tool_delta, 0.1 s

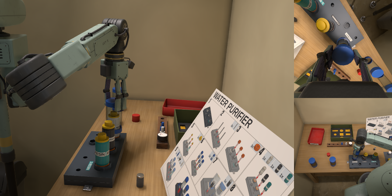R -103 291 893, -1 100 0, -73 -1 68, 56. Base. Camera 459, 1 29 96, 100 -4 0

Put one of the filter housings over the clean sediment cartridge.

R500500509500499500491
